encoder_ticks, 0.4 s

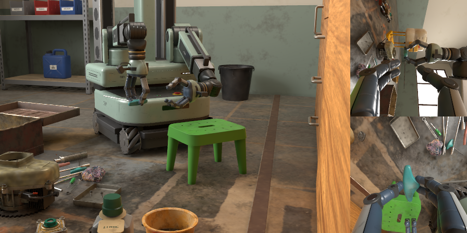R joints 15 94 136 0 -94 150, 586 -313 319, 0 0 -100, -97 -26 0, 23, tips 0 -18 145, 12 21 147, -12 23 144. L joints -13 66 70 102 -65 63, 548 -165 325, 26 -97 0, 0 0 100, 35, tips 0 27 146, 12 -26 146, -12 -26 146. Torso joints 18. Camera 1989 -900 585, -87 45 -21, 46 89 0
2219,3115,136,2050,981,3754,23,0,-18,145,12,21,147,-12,23,144,1902,2796,70,3210,1311,2765,35,0,27,146,12,-26,146,-12,-26,146,18

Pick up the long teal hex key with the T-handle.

2219,3115,136,2050,980,3753,7,0,0,138,12,-2,138,-12,15,142,1802,2797,107,3269,1411,2736,36,0,27,146,12,-26,146,-12,-26,146,18
